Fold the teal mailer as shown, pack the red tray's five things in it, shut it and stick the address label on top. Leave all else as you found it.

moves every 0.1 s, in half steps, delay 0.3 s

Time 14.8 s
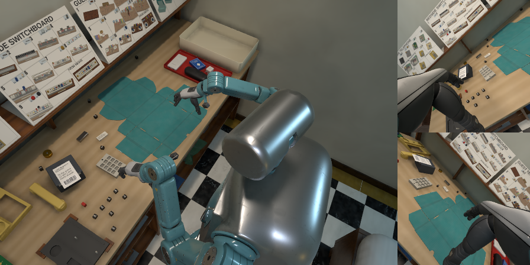C555 R502742455500600500408500540096t515488623i521606624m504606625e595712447 L461733359500600500592500460096t515512623i521394624m504394625e499737302

hold
B501497499
B504490496
B507480493
B511470490
B514461487
B516453484
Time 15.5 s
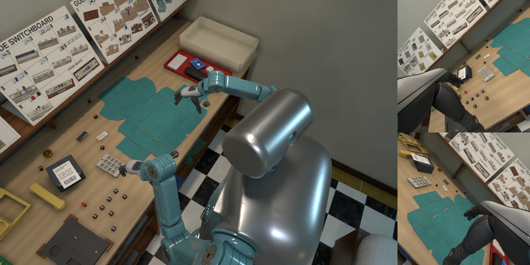C555 R503742458500600500409500540096t515488623i521606624m504606625e595712449 L461733362500600500591500459096t515512623i521394624m504394625e499737304

B518447481
B520443480
B521441479
B521439479
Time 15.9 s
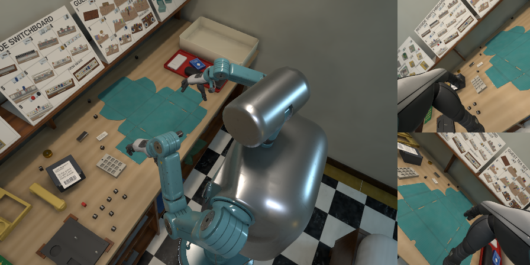C555 R510742480500600500410500544096t515488623i521606624m504606625e601712465 L464733386500600500589500455096t515512623i521394624m504394625e499737324

B521439479
B520442480
B519446481
B517451482
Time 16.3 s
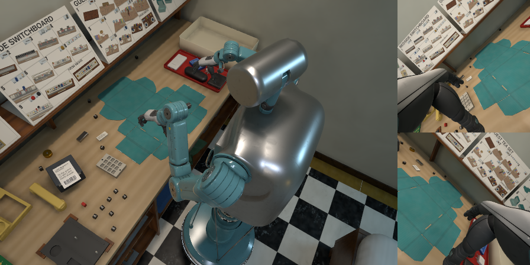C555 R523742512500600500414500550096t515488623i521606624m504606625e613712490 L471733421500600500586500450096t515512623i521394624m504394625e501737356

B515457485
B512465488
B509474491
B506483494
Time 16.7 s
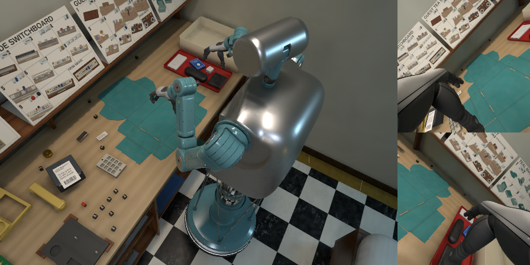C555 R536742539500600500417500555096t515488623i521606624m504606625e625712513 L479733452500600500583500445096t515512623i521394624m504394625e505737386

hold
hold
hold
hold
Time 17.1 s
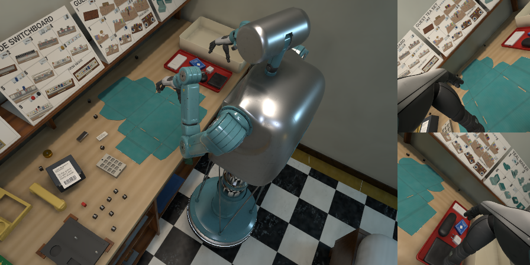C555 R542742550500600500418500557096t515488623i521606624m504606625e631712524 L483733464500600500582500443096t515512623i521394624m504394625e508737400

hold
hold
hold
hold
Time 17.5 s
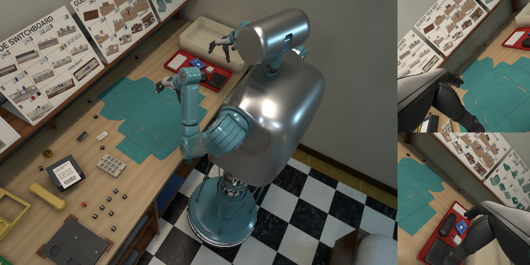C555 R542742550500600500418500557096t515488623i521606624m504606625e631712524 L482733464500600500582500443096t515512623i521394624m504394625e508737400

R479500496m500499500 L482502504499500497500t500499500e479494498
R461500493t500501500m500499500 L463504506497500496500t500493502i500505501m500503500e458486494
R451500491499500497500t500505501i500497501m500498500 L452506507497500496500t500499501i500502501m500502500e450482492
R452500489t500501501i500498501 L454506506498500495500t500495501i500506501m500505500e450482492
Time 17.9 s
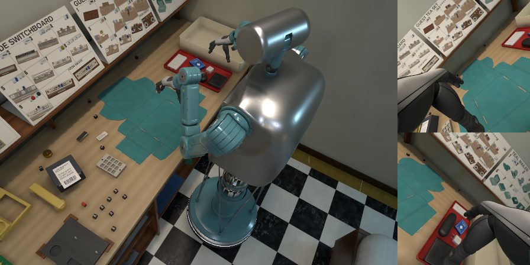C555 R542742550500600500418500557096t515488623i521606624m504606625e631712524 L482733464500600500582500443096t515512623i521394624m504394625e508737400

R455498491498500499500 L456504507498500495500t500495500i500506500m500505500e452480493
R455498491t500499500m500499500 L456504507497500496500m500507500e454476492
R454498490 L456504507497500496500i500504500e455476491
R452498489498500499500t500502501 L456504507497500496500t500496500i500505500m500507500e455474491
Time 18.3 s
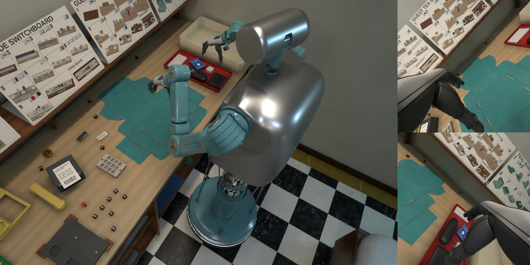C555 R531742548502600499418502557096t515490624i521604625m504604625e621716527 L473735465504600497582495443094t515508624i521400626m504398625e498734399

R454498490t500501500i500501500m500499500 L456504507497500496500t500493499i500505500e458474490
R454498490t500501500i500499500m500498500 L456506507498500495500t500493499i500504500m500507500e460472491
R454500490501500498500i500499500 L456506507498500495500t500496500i500505500m500505500e462472492
R454500490t500501500 L454504506497500496500t500496500i500505500m500505500e463470492
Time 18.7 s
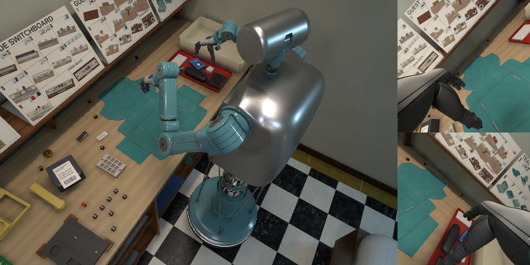C555 R521742546502600498418503557096t515491624i521602625m504604625e609719527 L463735467507600495582491443080t516501625i521407626m504405625e488729397

R453498491498500499500m500499500 L454504506497500496500t500496500i500505500m500505500e463468492
R455498491498500499500i500499500m500499500 L456504507498500495500t500494500i500505500m500505500e465466493
R454498490m500499500 L456504507498500495500t500496500i500505500m500505500e469466495
R454498490500500500500t500502500 L456504507497500496500t500494500i500505500m500507500e471466499
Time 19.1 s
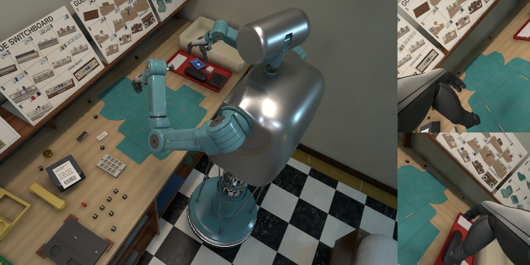C555 R512742544503600498418504557095t515492624i521601625m504602625e598720527 L455737468510599493581488443069t516495625i521412625m504411625e480722396

R453498491t500501500i500499500m500499500 L456506507497500496500t500491500i500505500m500505500e480472503
R454500490498500499500t500502500 L456506507497500496500t500494500i500505500m500507500
R455500491m500498500 L456504507497500496500t500496500i500505500
R455500491i500499500m500498500 L456504507497500496500t500495500i500507500m500507500
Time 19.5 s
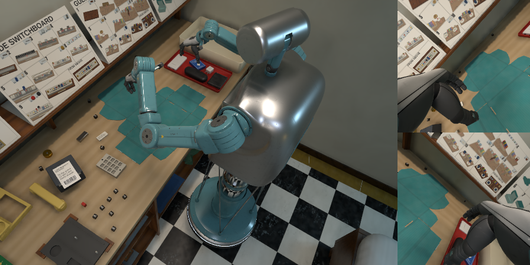C555 R501741541504600497418505557092t515494624i521600625m504601625e587720526 L444738470514598490581483444054t516489625i521419625m504419625e473715395

R454498490501500498500 L458504508497500496500t500491500
R453498491499500497500t500501500 L456504507497500496500t500494500i500507500m500505500
R454498490i500499500m500499500 L456506507497500496500t500496500i500505500m500505500
R454498490t500501500m500498500 L456506507497500496500t499496500i500505500m500505500
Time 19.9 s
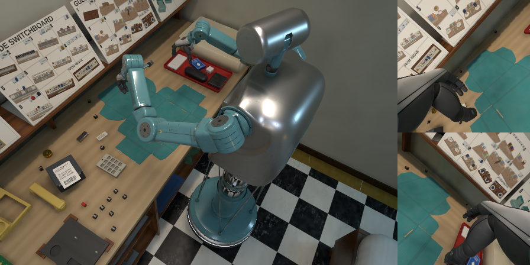C555 R491741539505600496418506557089t515495624i521599625m504599625e577719524 L434739471518598487580478444040t516482625i521426625m504426625e471709398

R454498490500500500500i500499500 L455504509497500496500t499495500i500505500m500505500
R454500490t500501500i500499500m500498500 L455504509497500496500t500493500i500505500m500507500
R453500491498500499500i500499500 L456506507499500497500i500505500m500505500
R457498492 L459506506499500497500t500495500i500506500m500505500
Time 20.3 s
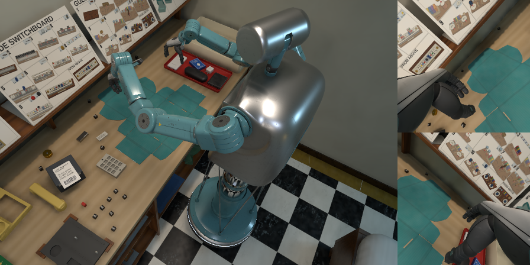C555 R481741537507600496418508557086t515496624i521598626m504598625e567716521 L425740472521597485579474445028t515475625i521432625m504432625e469703403

R474498493 L474502502t500495500i500505500m500505500
Lt500492498i500505499m500503499
Lt501483494i500510496m500506497
Lt500498499i500502499m500501499
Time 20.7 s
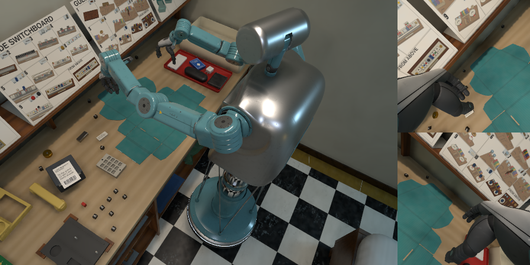C555 R472741535508600494418509557084t516497624i521596626m504596625e558712518 L417741474524596484578471445016t515469625i521438626m504438625e470691412

Lt500496499i500503499m500502500
Lt501494498i500505499m500502500
R500502500 L500504500t501491497m500503499
R500510500e498512499 L500512500t499507502i500495502m500498501e500508504
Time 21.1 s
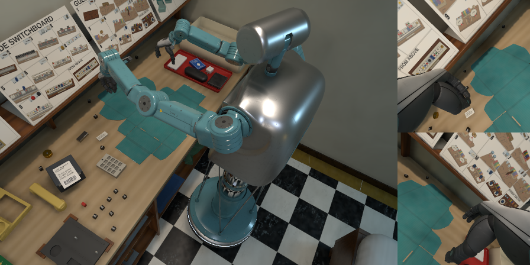C555 R471741535507600495418509557084t516497624i521596626m504596625e557712517 L416741474524596484578471445000t516458622i521446623m504444623e470690413

R499522502e496528495 L500522500498500499500e498526504
R499532502e495540497 L500532500e497542501
R498542499e496546498 L499540502e496552498
R500548500e497552496 L499548502e496556498
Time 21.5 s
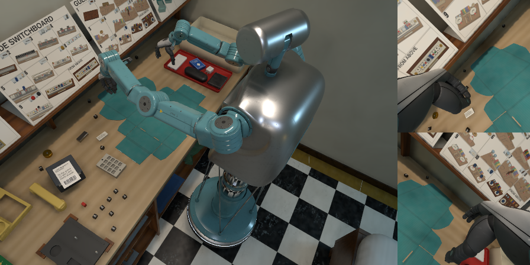C555 R471742535507600495418509557084t516497624i521596626m504596625e557713517 L416743474524596483578471445000t515459622i521445625m504444624e470690413

R500554500e497554496 L500552500e496560498
R500546500e496550498 L500548500e495558497
R500538500e495546502 L498540499e493554496
R500538500e495546502 L500536500e493554496
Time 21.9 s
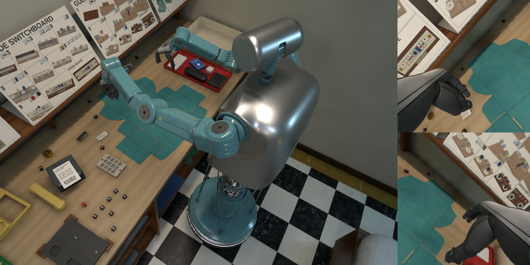C555 R471750535507600495418509557084t516497624i521596626m504596625e556723516 L416751474524596483578470445008t515464624i521442625m504442625e469701413

R500542500e496548503 L500540500e494556499
R500540500e495548502 L500540500e494556499
R502542501e495548502 L500542500e494556499
R500540500e495546502 L500540500e494554499
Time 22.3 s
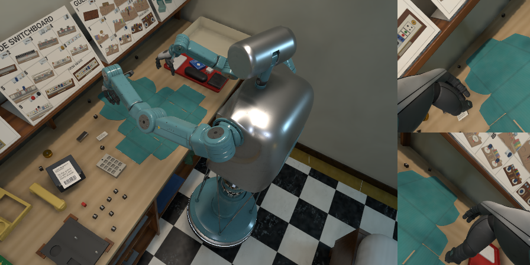C555 R471761535507600495418509557084t516497624i521596626m504596625e556734516 L416761474524596483578471445008t515465624i521442625m504442625e468713412

R500538500e494544504 L500538500e492552498
R500538500e494546504 L500540500e492552498
R500538500e494546504 L500540500e494554499
R500540500499500497500e494546504 L500540500e493554501
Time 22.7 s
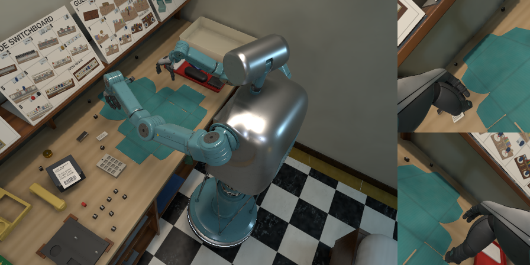C555 R471770535507600495418509557084t516497624i521596626m504596625e555744517 L416770474524596483578471445008t515465624i521442625m504442625e467726412

R500540500e494548504 L500540500e493554501
R500540500500500500500e496550503 L500540500e493556501
R500540500e496550503 L500538500e493554501
R500538500e496548503 L500538500e493554501
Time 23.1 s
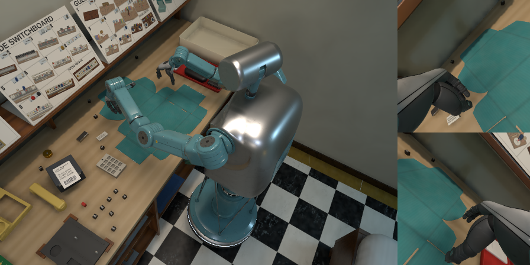C555 R471779535508600494418510557084t516497624i521596626m504596625e554754517 L416779474524596483578470445008t515465624i521442625m504442625e465738411

R500538500e494548504 L500538500e493554501
R500538500e495550502 L500540500e493556501
R500538500e495550502 L500538500e493556501
R498532499e492550503 L500532500e492554503
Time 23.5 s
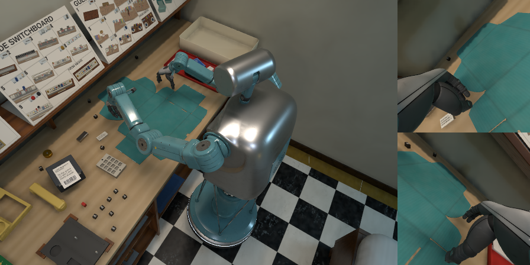C555 R471787535508600495418509557084t516497624i521596626m504596625e553765518 L416788474524596483578471445008t515465624i521442625m504442625e464750411

R500522500e489542503 L500522500e492546503
R500510500e493526501 L500510500e496528503
R501502498502500501500 Le501510503
R501500498 L503498499
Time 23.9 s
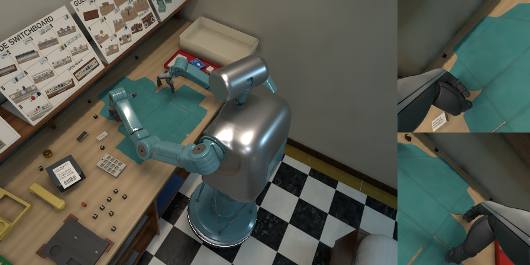C555 R471794535508600494418509557084t516497624i521596626m504596625e552776518 L416795474524596483578471445008t515465624i521442625m504442625e462762411

L503502499500500500500
L500504500
hold
R499502502 L497502501
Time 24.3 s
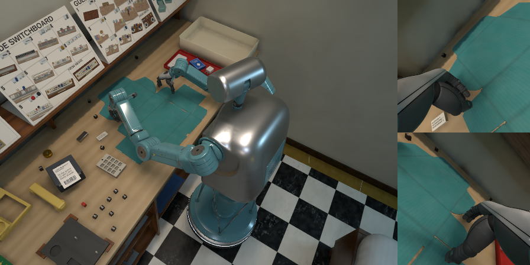C555 R471795535507600495418508557084t516497624i521596626m504596625e551780519 L416795474524596483578471445008t515465624i521442625m504442625e462765412

R495504502 L495504502
R492506503 L495506502
R492508503e500494504 L493506501
R491506504e501492507 L492506503500498500500
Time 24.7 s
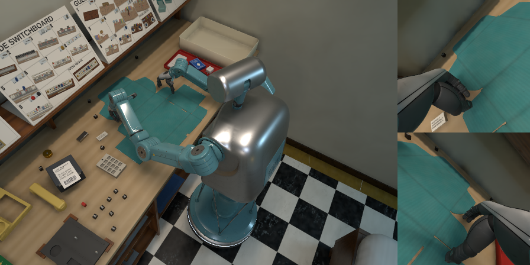C555 R471795535507600495418509557084t516497624i521596626m504596625e551780519 L415796474524596483578471445008t515465624i521442625m504442625e462766412

R494508504 L495508502
R497510501 L499512502
R500512500 L500514500
R500512500 L500512500
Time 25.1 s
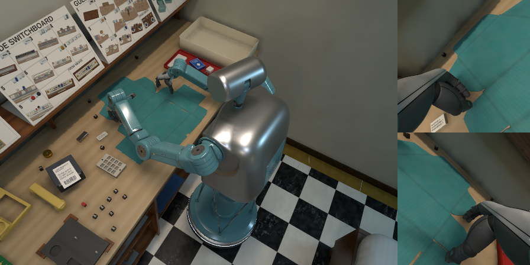C555 R469797536507600495418509557084t516497624i521596626m504596625e550778519 L414797474524596483579471446008t515465624i521442625m504442625e462764413

R500512500 L500512500
R500512500 L500512500
R500514500 L500512500
R500516500 L501514498
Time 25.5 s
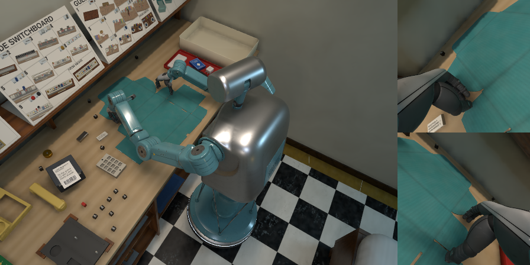C555 R469799536507600495418509557084t516497624i521596626m504596625e551779519 L414799474524596483579471446008t515465624i521442625m504442625e462765413

R500500500 L501500498
R501498498m500501501
hold
L500500500
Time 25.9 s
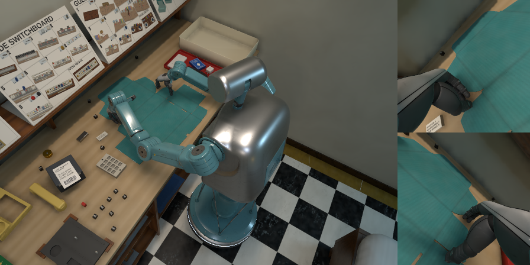C555 R469800536506600496418507557084t516497624i521596626m504596624e552780519 L414800474524596484579471446007t515465624i521443625m504442625e462765412

Li500498500
hold
L500500500 B497499501
B489495503
Li501499501 B476490507
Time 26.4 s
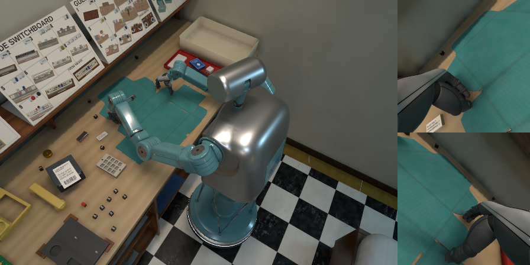C555 R469800536507600495418508557084t516497624i521596626m504597625e551779519 L414800474524596483579471446007t515465624i521442625m504442625e462765412

L505500498 B464485510
B454481513
B448479515
Ri500499500 B446478515
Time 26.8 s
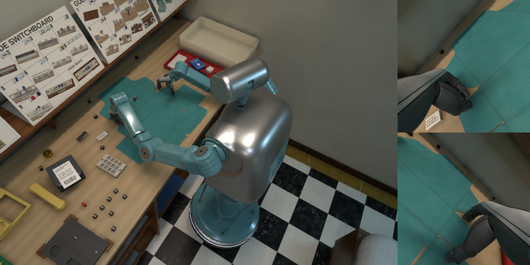C555 R472800534507600496418508556085t516497624i521597626m504598625e555779517 L418800472524596484579471447008t515465624i521441625m504442625e468765410

Rm500498500 Li499500500 B449479514
B454481513
Ri500499500m500499500 B462484511
Li500501500 B473489508
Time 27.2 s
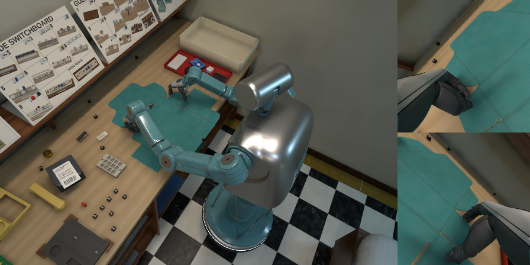C555 R489800525507600496416508553085t516497624i521597625m504597625e575779511 L437800461525596485581471450008t515465624i522441626m504441625e492765400

R497502501498498499500 B486494504
hold
R497502501m500501500
hold
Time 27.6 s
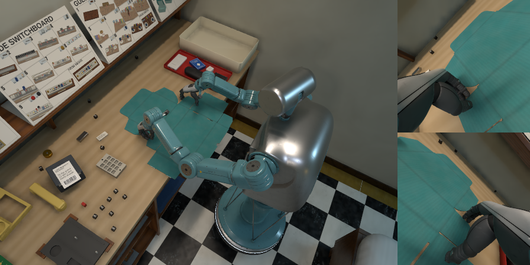C555 R507800517507600496414508550084t516497624i521596625m504596625e590779507 L458800451525596486583471453008t515465624i521441626m504441625e511766394

hold
Li500498500
hold
hold
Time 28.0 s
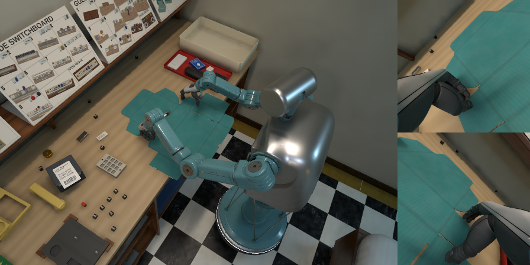C555 R507800517508600495413509549084t516497624i521596625m504596625e590779508 L458800451525596486583471453007t515465624i521443625m504442625e512766393

R497476501 L493472501505500498500
R496454495500498500500m500501500 L485448499513498496500t500501500e477476484
R501456467501492503500e491490504 L480454492529496492500t501497499i500502499m500501499e473484457
R510476433501484503500e506500505 L475476483542494488500t500499500i500501500m500501500e484506444
R516492412501480503500e511510497 L472490479556492484500t501497500i500502500
R521500403502476505500m500499500 L469494477563490483500t500501501i500500501
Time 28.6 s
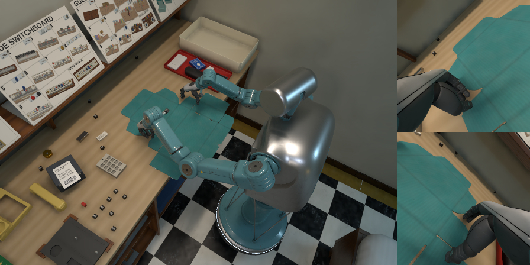C555 R507796517508600495413509549084t516497624i521596625m504597625e589778508 L457796451526596488583471452008t515465624i521441625m504442625e509763392

R521500398502476505500e509516487 L467496476564490481500t500498500i500502500m500501500
R522500396500476504500e504508493 L465498476564490481500t501494498i500505498m500503499
R522500399500476504500e500506491 L467500476565490482500t500500501i500501500m500501500
R521500398500476504500e495500493 L469502477565490484500t500502500m500499500
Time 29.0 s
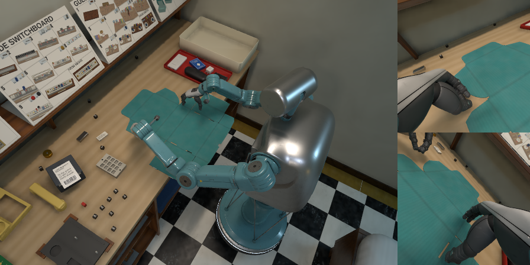C555 R509792499505600498407505535084t516497624i521596625m504597625e591780507 L451791448537589528583482448005t515463624i521443625m504442625e508767381

R521500398500476504500e488490501 L471502478563490483500t500499500i500501500m500499500
R519500406501478503500e485488499 L472502484558490483500t500501500i500499500
R513502444499486502500e488494496 L482502491537494490500
R504500479 L495500497513498497500m500500501
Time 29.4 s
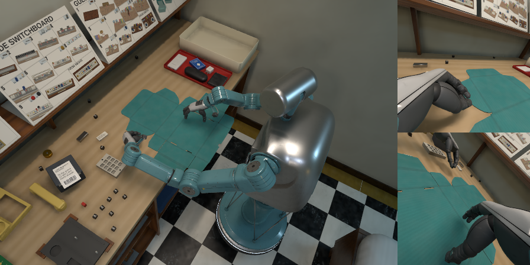C555 R514792477501600500402501518084t516497624i521596625m504596625e591781505 L444789445544559568586496448003t515462624i521444625m504444625e510772376

hold
L502500501500500500500
hold
hold
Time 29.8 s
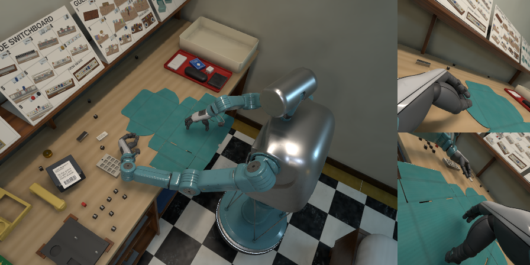C555 R517792464499600500400499507084t516497624i521596625m504596625e589780505 L440788443544534583588503452004t515462624i521444625m504443625e510771377

hold
hold
R499502502
hold
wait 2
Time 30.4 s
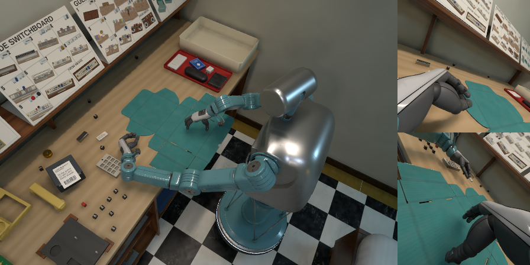C555 R517792464499600500400499507084t516497624i521596625m504596625e589780505 L440788443544534583588503452004t515463624i521444625m504443626e510771377

R500528500
R500554500500502500500
R500554500
R500538500502500501500
R503518499505500507500
